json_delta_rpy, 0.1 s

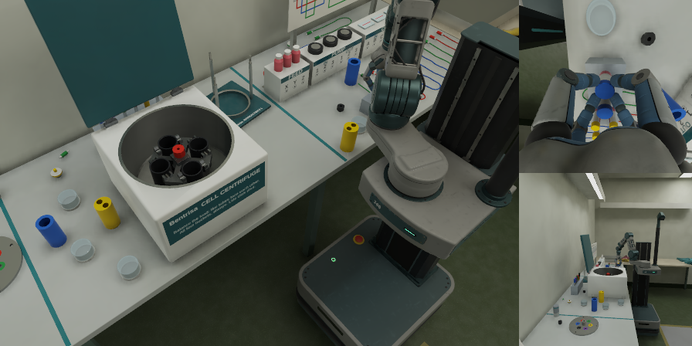R -232 -354 124, 0 1 -100, -61 -79 0, 31, tips 0 -26 157, 25 0 157, 0 24 157, -25 0 157. Base. Camera 816 298 1053, -39 -51 -77, -78 62 -1

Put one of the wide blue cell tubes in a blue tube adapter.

{"arm": {"grip": 0.09, "index": {"index_x": -1.3, "index_y": 0.0, "index_z": -0.7}, "middle": {"middle_x": 0.0, "middle_y": -1.8, "middle_z": -0.4}, "ring": {"ring_x": 1.3, "ring_y": 0.0, "ring_z": -0.6}}}
